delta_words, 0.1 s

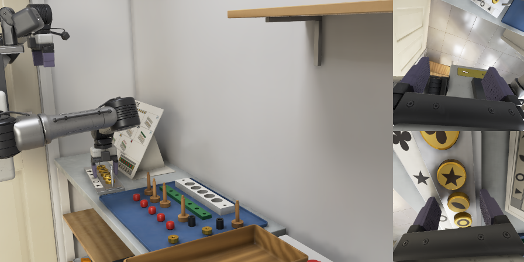R -378 564 1786, 0 100 0, 93 0 36, 70. L -562 128 1746, 0 100 0, 60 0 -80, 94. Base. Camera 596, -1 22 97, 100 3 0

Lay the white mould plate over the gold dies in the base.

R right 5 up 11 near 4 L right 0
